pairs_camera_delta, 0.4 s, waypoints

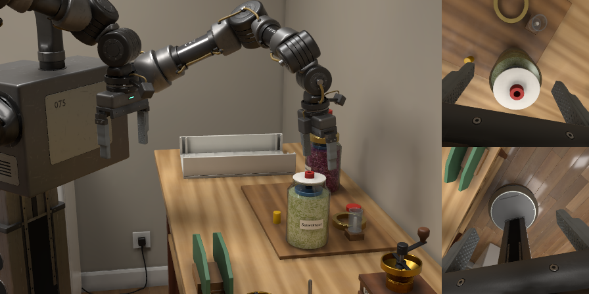R -204 -4 1398, 0 95 30, -55 26 -80, 110. L 249 27 1668, 12 93 34, 40 27 -88, 110. Base. Camera 764, 0 -95 -30

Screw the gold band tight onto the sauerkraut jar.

R: position x=+2 y=+0 z=+1 rotation rx=+0.0 ry=+0.0 rz=+0.1 | L: position x=+70 y=+34 z=+69 rotation rx=-2.5 ry=-31.1 rz=-6.6 | base forward=+0 left=+0 turn_left=+0.0
